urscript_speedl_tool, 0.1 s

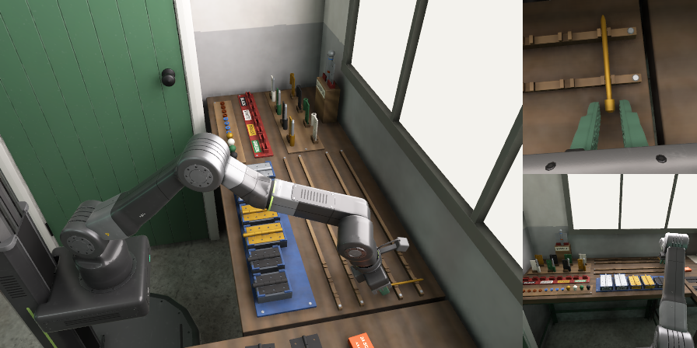R 292 869 592, 44 90 8, 18 0 -98, 21. Base. Camera 881, -1 64 77, 100 2 0

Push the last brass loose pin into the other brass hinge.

speedl(in_tool([0.000, 0.000, 0.000, 0.00, 0.00, 0.00]), a=5)
rq_move(254)
set_base([0.000, 0.000, 0.00])
